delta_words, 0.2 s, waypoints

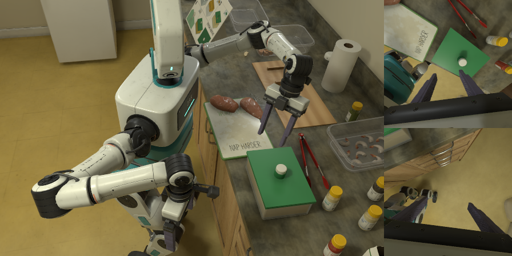R -16 889 486, 0 100 0, -34 0 -94, 128. L 282 822 777, -17 97 -19, 76 0 -65, 70. Base. Camera 1048, 1 71 70, 100 -2 0

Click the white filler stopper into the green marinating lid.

done
